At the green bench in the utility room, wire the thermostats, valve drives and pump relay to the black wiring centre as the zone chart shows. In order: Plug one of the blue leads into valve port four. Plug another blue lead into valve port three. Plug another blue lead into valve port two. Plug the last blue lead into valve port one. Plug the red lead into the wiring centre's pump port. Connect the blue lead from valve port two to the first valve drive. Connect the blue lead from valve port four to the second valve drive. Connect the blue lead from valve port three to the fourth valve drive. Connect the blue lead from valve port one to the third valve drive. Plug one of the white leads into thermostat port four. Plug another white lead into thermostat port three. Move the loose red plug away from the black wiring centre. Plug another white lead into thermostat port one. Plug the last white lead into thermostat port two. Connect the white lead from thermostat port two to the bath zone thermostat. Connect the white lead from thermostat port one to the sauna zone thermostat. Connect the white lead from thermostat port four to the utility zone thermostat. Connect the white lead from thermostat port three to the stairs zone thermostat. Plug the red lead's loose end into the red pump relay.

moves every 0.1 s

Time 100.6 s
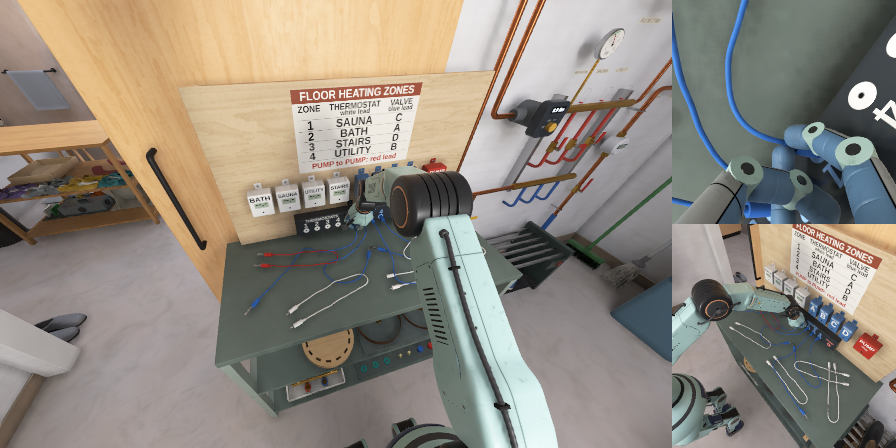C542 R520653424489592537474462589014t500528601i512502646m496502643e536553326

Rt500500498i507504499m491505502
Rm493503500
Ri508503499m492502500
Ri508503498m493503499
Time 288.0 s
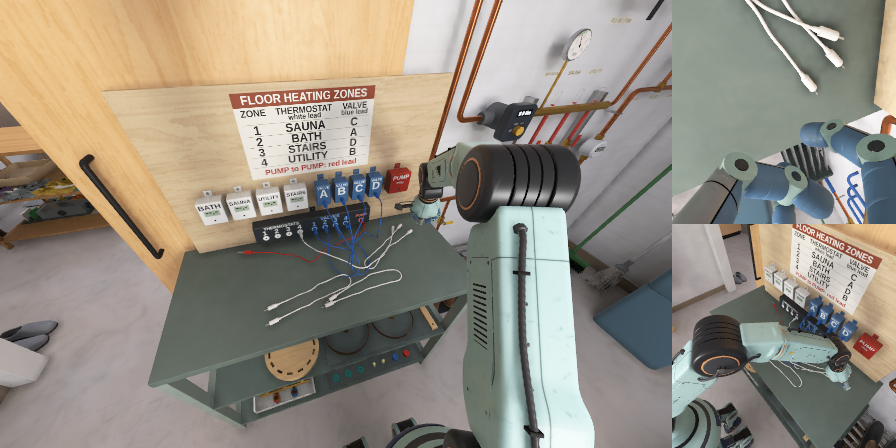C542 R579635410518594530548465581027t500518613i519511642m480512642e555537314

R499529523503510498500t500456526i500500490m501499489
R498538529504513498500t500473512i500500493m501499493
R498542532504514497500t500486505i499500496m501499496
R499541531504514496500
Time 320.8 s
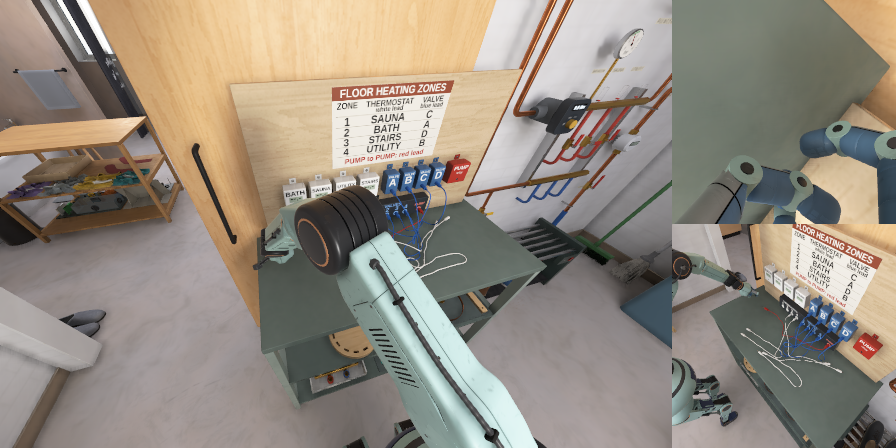C542 R449659394487581557482441579032t500528602i519511632m481512632e500551309

hold
hold
hold
hold
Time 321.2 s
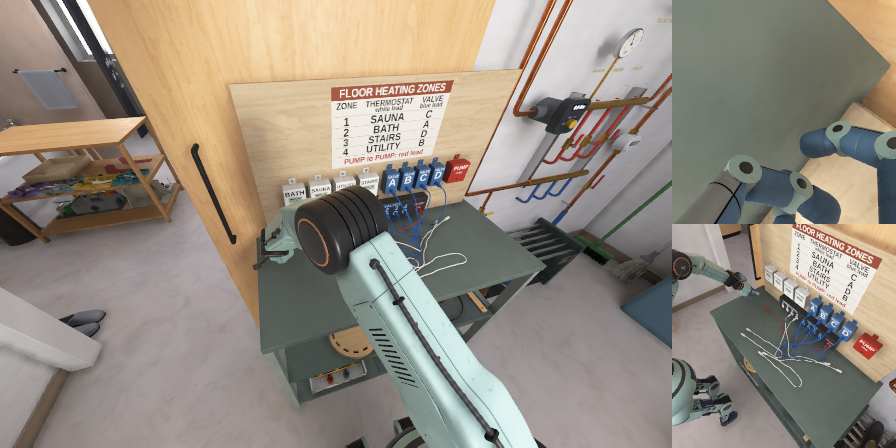C542 R449659394487581557482441579032t500528603i519511632m481512632e500551309

R506500501497492499500
R511500502495485498500
R513500504495483499500
R512500504495484499500
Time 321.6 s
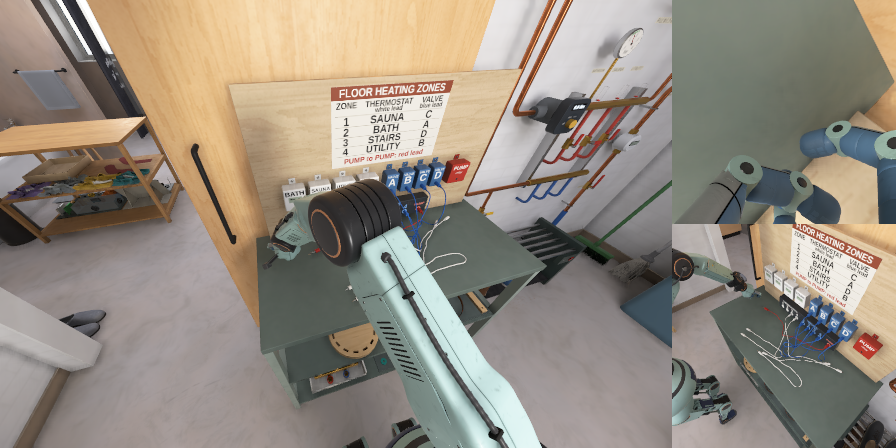C542 R453659395478585549465447577032t500529602i519511632m481512632e505549311

R511500504496484498500
R511500503496483497500
R513500504495480496500
R515499505494477496500
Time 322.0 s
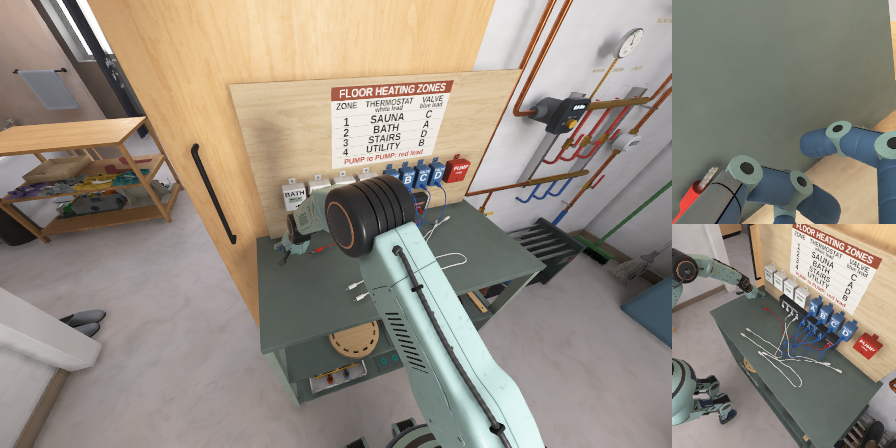C542 R458659396471589536443454568032t500528603i519511632m481512632e510549315

R516499505494474495500
R518500506494471494500
R520500507494469493500
R521499508495469492500
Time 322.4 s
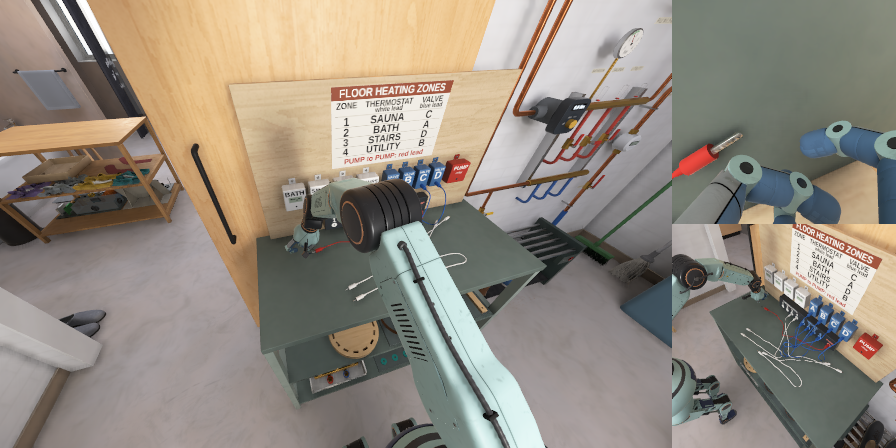C542 R465659398469593517418464544032t500529602i519511632m481512632e516554320

R520500508497469491500
R520500507498469491500
R520500507499469490500
R519500508500469490500
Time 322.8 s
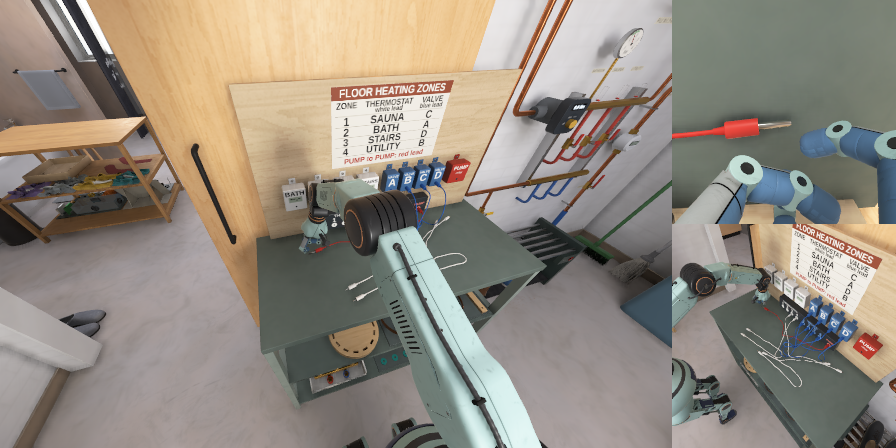C542 R475659401480598500402480496032t500528603i519511632m481512632e517563326

R519500508501469490500
R519500508502470491500
R516500506503473492500
R513500505503477493500
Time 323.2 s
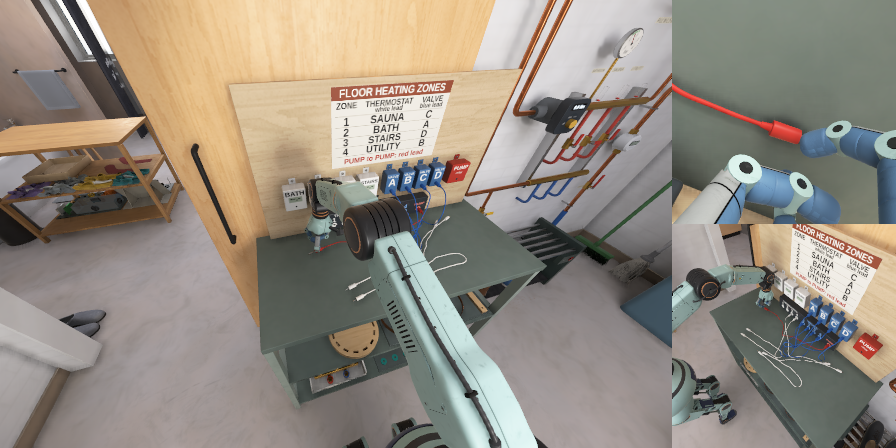C542 R483659404493600497411493455032t500529602i519511632m481512632e517569328

R509500503502485495500
R504500502501494498500
hold
hold
hold
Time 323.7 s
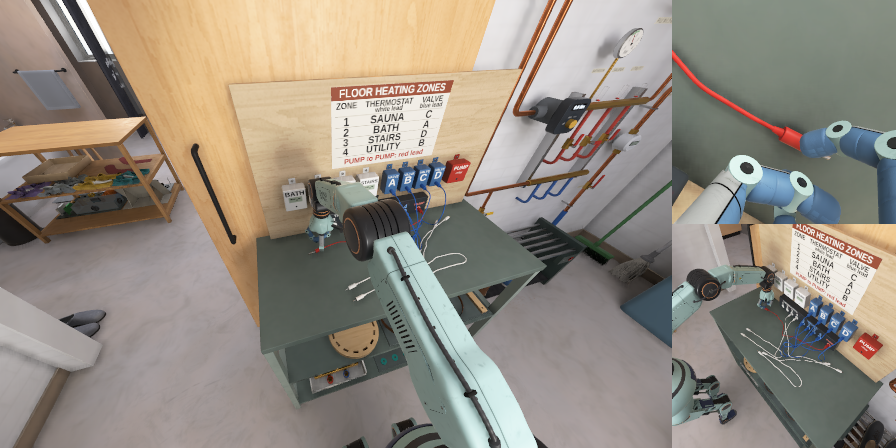C542 R485659405497600498415496447032t500529602i519511632m481512632e517570329

R499507500500502500500
R499514500500504499500
R499516501500504499500
R499515501500503500500
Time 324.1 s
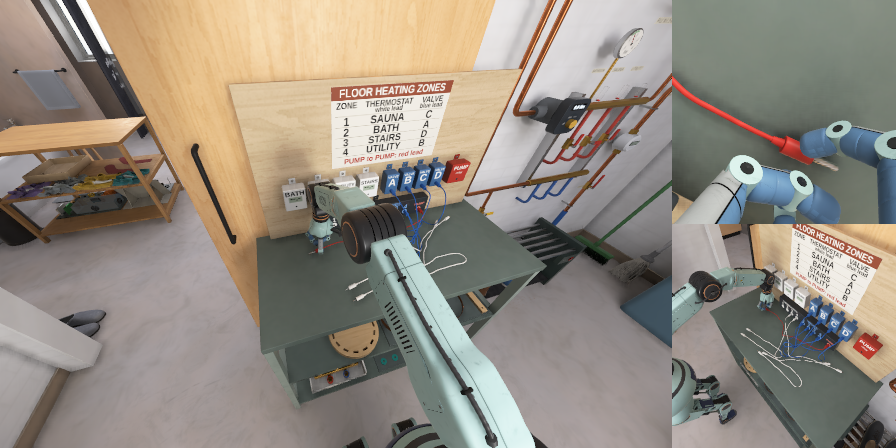C542 R485664405497600498413497451032t500528603i519511632m481512632e516573329

R499513500
R500511500
hold
R500502500
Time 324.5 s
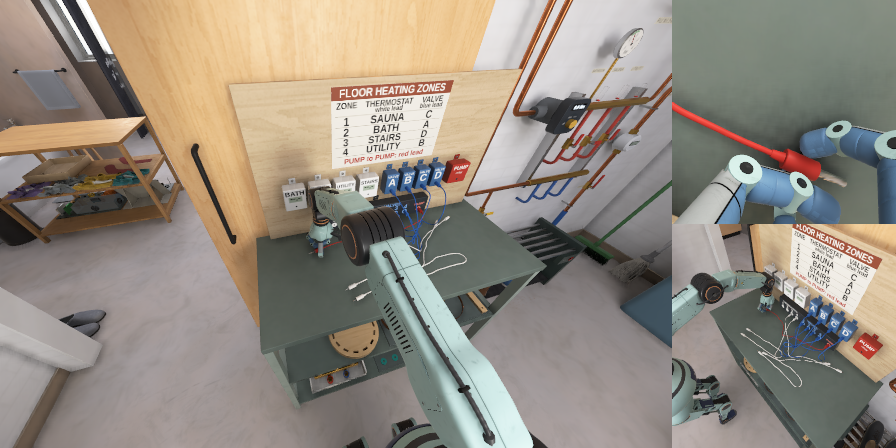C542 R485668405497600498412497452032t500529602i519511632m481512632e516575330

hold
hold
Ri493496502m506496502
Ri492496500m507495501
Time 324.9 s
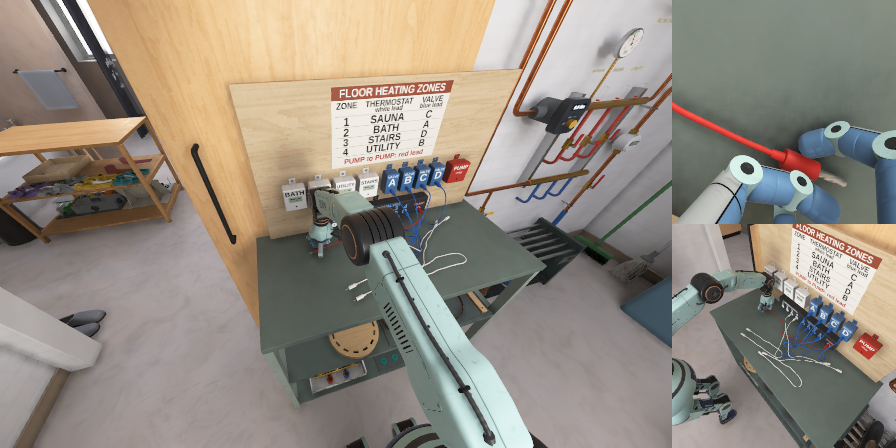C542 R485668405497600498413497452031t500528603i518510633m482511632e516575330

Ri492495499m508495500
Ri490495496m509494497
Ri490495495m510495496
hold
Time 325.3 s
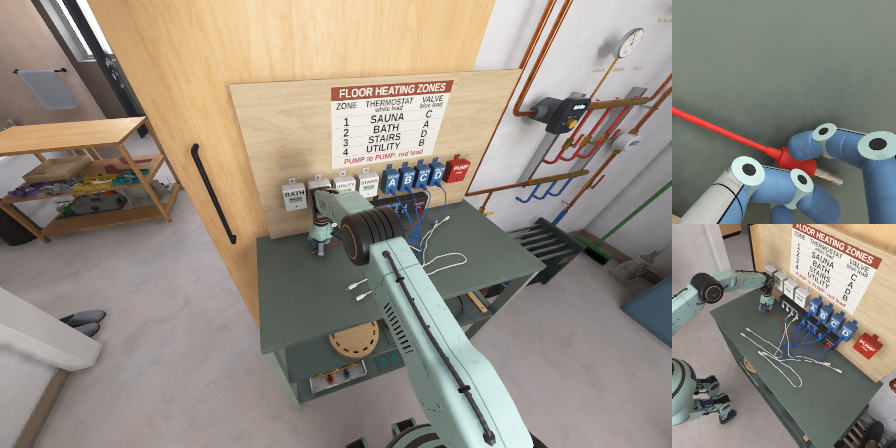C542 R485668405497600498413497452021t500528603i512504633m487505634e516575330

Rt500500498i491498496m510498496
Rt500499497
hold
hold
